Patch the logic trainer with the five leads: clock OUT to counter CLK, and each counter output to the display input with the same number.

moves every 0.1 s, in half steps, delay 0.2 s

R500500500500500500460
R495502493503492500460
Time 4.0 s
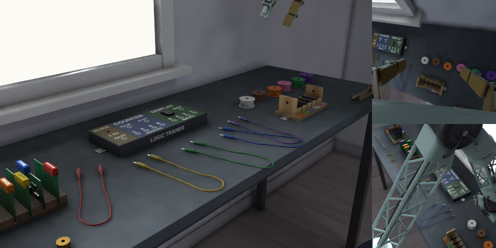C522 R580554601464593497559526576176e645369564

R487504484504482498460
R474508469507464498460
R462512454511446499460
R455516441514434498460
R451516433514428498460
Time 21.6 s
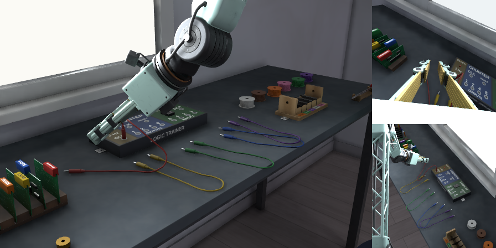C522 R451598461427564526527491596029e561439456

R487528487490476515500
R486524492489478514500
R485522496493486509500
R487518497496492505500
R490512500
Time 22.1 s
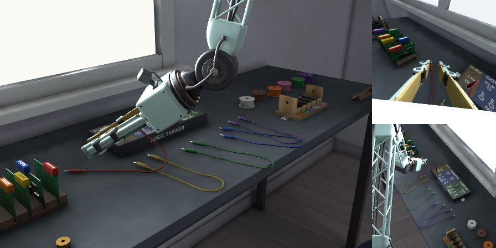C522 R448604458417555508508498600029e555446462

R493508502
hold
R499502502
hold
hold
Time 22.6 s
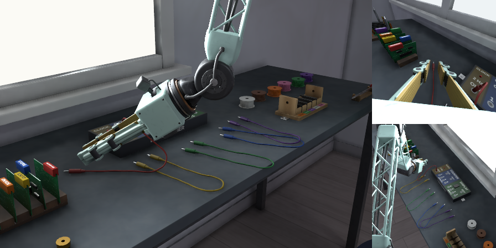C522 R446608457415553504504500600029e553451464

hold
R492510501
R482522501
R476532501499498502500
R475534503
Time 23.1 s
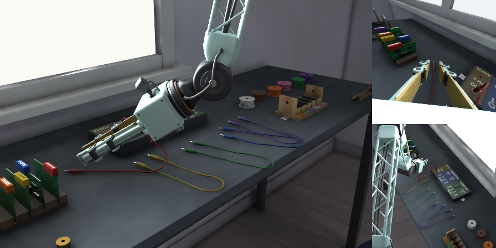C522 R445609458416553504504500600029e552451464

R478528503
R484518500
R494508501
hold
hold
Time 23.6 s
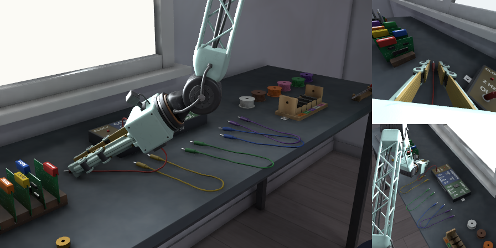C522 R439616458415553503504500600029e549460465

hold
hold
R499500502500500500471
hold
R500500500
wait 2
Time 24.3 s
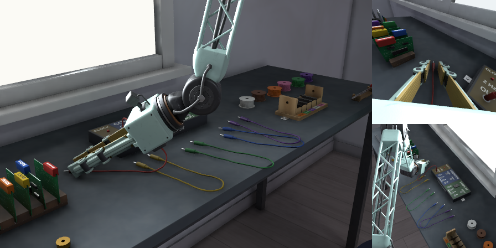C522 R439616458415553503504500600020e549460465

hold
hold
hold
R500496500
R501492498
R501482498501506498500
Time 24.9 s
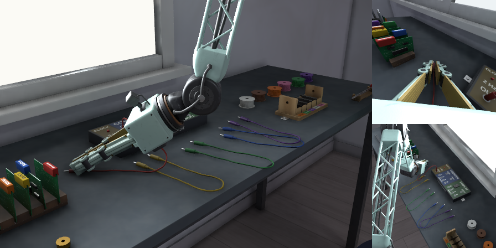C522 R439616458415553503504500600009e549460465

R500474497502514497500
R498470496502526494500
R499470494502534494500
R501470496499538494500
R503470500496538492500
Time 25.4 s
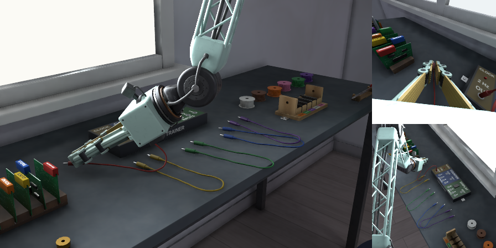C522 R439610458418555516519500598009e553455458

R502472504492538491500
R503472510487538490500
R503472512483538489500
R503472518479538488500
R505472522474538487500
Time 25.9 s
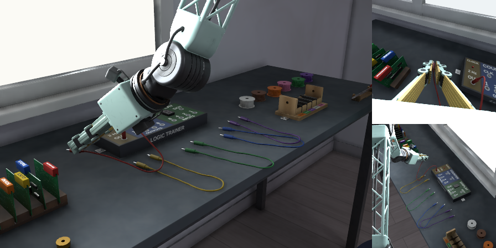C522 R439603459430562535548505588009e557450452

R506472528472538488500
R507472533469536488500
R509474540466536488500
R511476544465534490500
R511476547463534488500
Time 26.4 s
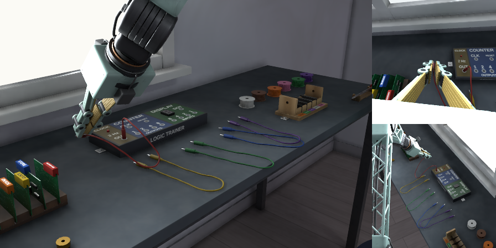C522 R441594468452580537578520559009e558440460

R514482550460534489500
R514484552459534490500
R516484557459534490500
R519488556459536490500
R521492557459536493500
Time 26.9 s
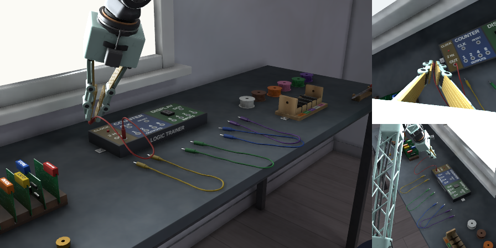C522 R445589479466592522593528526009e559433475

R522496556459534493500
R523500557458534495500
R525502556460536496500
R524504553461536497500
R527508550463536496500
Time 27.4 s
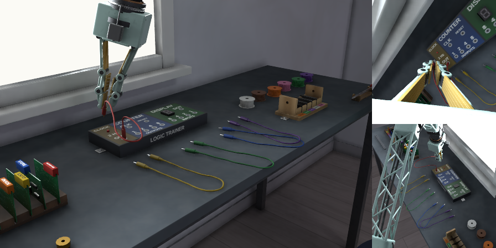C522 R450588494473596497595526483009e560427497

R527512547463536496500
R526514541466538498500
R526516538466538498500
R528518532467538499500
R526520528470538499500
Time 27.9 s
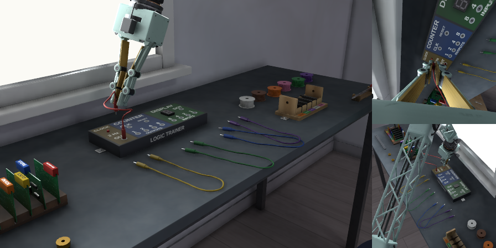C522 R457590505469592476582513444009e561424516

R523522523474536500500
R518522519481528498500
R516522515488520498500
R512522507494510498500
R507518501
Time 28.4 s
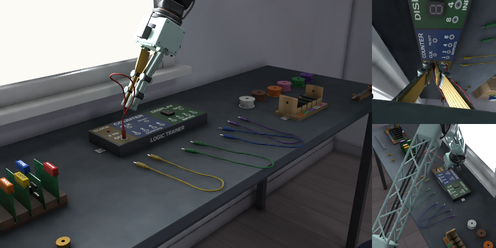C522 R463596512459585466559497419009e562426529

R503514500500500497500
R502508501
R502504501
hold
hold
